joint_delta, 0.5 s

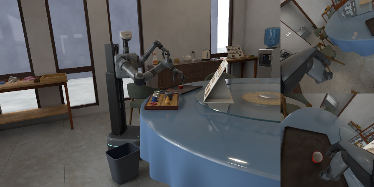R joints 44 40 -43 112 37 -82 44, 599 -69 849, -1 -1 -100, 96 29 -1, 57, tips 17 10 124, 27 83 125, 6 84 125, -13 40 67. L joints -17 68 60 117 80 -100 10, 375 554 1046, -1 0 -100, -99 -11 1, 22, tips 17 -28 123, 25 -66 125, 6 -66 124, -13 -40 67. Torso joints 524. Base. Camera 820 -2041 1212, -29 93 -23, 96 29 -7

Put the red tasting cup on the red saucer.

R525447462432470530504501t500500500i500500500m500500500r500500500 L500500500500500500500501t500500500i500500500m500500500r500500500 B500500500
